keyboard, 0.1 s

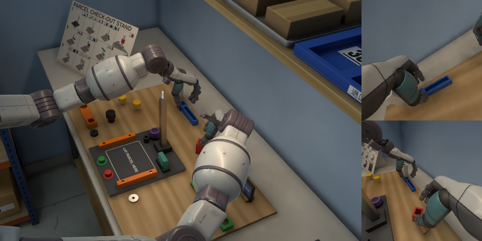R 120 959 1042, -41 89 19, 35 -4 94, 49, tips 21 23 153, 30 93 155, 6 93 154. L 51 984 1276, 5 100 2, -89 5 -45, 39, tips 21 -29 153, 30 -87 155, 6 -88 155. Base. Camera 1057, 2 65 76, 100 -3 0

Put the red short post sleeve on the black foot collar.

R> a2 f5 w1
